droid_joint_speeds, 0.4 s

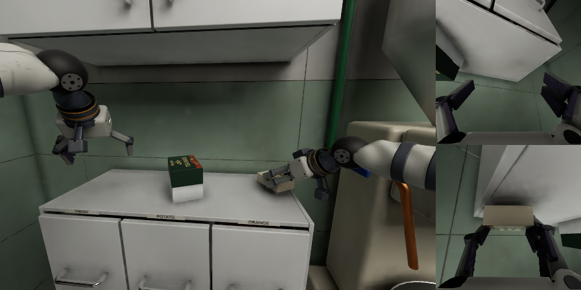R joints 123 34 71 72 -78 -34 8, 657 -131 1027, 72 42 -56, -51 86 0, 69. L joints 162 40 43 84 -80 -72 55, 527 352 1123, 58 26 -78, -41 91 0, 120. Torso joints 428. Camera 114 9 1249, 97 10 -22, 10 -100 0

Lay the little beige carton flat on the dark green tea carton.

[0.27, -0.38, 0.03, -0.12, -0.08, -0.25, 0.44, 0.47, 0.00, 0.00, 0.00, 0.00, 0.00, 0.00, 0.00, 0.00, 0.000]
